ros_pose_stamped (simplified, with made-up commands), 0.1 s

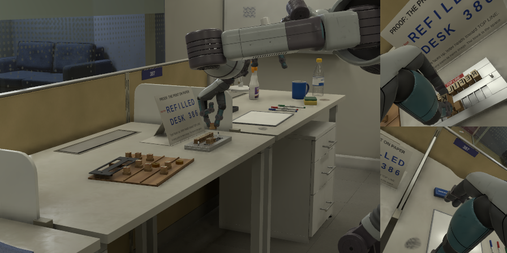R 648 -249 287, 0 0 -100, 100 0 0, 119, tips 21 -14 152, 30 130 154, 6 130 155. L 685 122 93, -14 12 -98, -97 -22 11, 3, tips 22 -41 153, 25 -73 155, 9 -56 79. Base. Camera -602 2032 555, 58 -79 -20, -81 -59 0
right_pose: {position: {x: 0.6478, y: -0.2493, z: 0.2870}, orientation: {x: -0.707, y: -0.707, z: 0.001, w: 0.000}}
right_gripper: {position: 0.1190}
right_thumb: {thumb_x: 0.0213, thumb_y: -0.0136, thumb_z: 0.1519}
right_index: {index_x: 0.0300, index_y: 0.1296, index_z: 0.1536}
right_middle: {middle_x: 0.0057, middle_y: 0.1303, middle_z: 0.1545}
left_pose: {position: {x: 0.6850, y: 0.1222, z: 0.0932}, orientation: {x: -0.774, y: 0.626, z: 0.092, w: 0.005}}
left_gripper: {position: 0.0034}
left_thumb: {thumb_x: 0.0216, thumb_y: -0.0407, thumb_z: 0.1527}
left_index: {index_x: 0.0248, index_y: -0.0733, index_z: 0.1553}
left_middle: {middle_x: 0.0090, middle_y: -0.0556, middle_z: 0.0788}
base: {forward: 0.0000, left: 0.0000, turn_left: 0.000}

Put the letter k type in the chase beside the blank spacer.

right_pose: {position: {x: 0.6474, y: -0.2485, z: 0.2877}, orientation: {x: -0.707, y: -0.707, z: 0.000, w: 0.000}}
left_pose: {position: {x: 0.6856, y: 0.1043, z: 0.0762}, orientation: {x: -0.781, y: 0.617, z: 0.095, w: 0.007}}
left_gripper: {position: 0.0000}
left_thumb: {thumb_x: 0.0238, thumb_y: -0.0537, thumb_z: 0.1488}
left_index: {index_x: 0.0269, index_y: -0.0597, index_z: 0.1500}
left_middle: {middle_x: 0.0090, middle_y: -0.0548, middle_z: 0.0795}
base: {forward: 0.0000, left: 0.0001, turn_left: 0.000}
